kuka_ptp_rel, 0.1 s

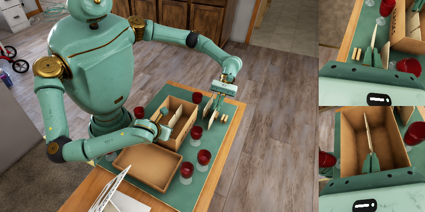R joints 71 33 -59 94 -105 85 -76, 511 -40 80, -13 72 -69, 99 17 -1, 2. L joints 81 45 -70 72 -85 77 -86, 621 200 75, 13 -72 -68, -98 -18 0, 4. Torso joints 244. Base. Camera 868 -468 759, -48 53 -70, 77 64 -4

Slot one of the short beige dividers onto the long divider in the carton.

R: GRIP(0.4)
L: PTP_REL {A1 0.03, A2 0.04, A3 -0.01, A4 -0.01, A5 0.03, A6 0.11, A7 -0.15}
L: GRIP(0.0)
